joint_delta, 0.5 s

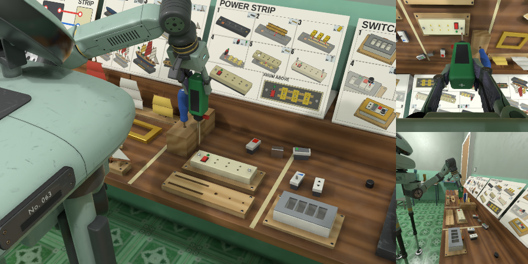R joints -53 109 55 117 79 102 113, 660 -69 262, 42 -1 -91, 4 100 0, 41. Torso joints 588. Base. Camera -268 -514 795, 75 36 -55, 43 -90 -1

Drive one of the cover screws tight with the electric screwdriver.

R497490510516506492491490 B500500500
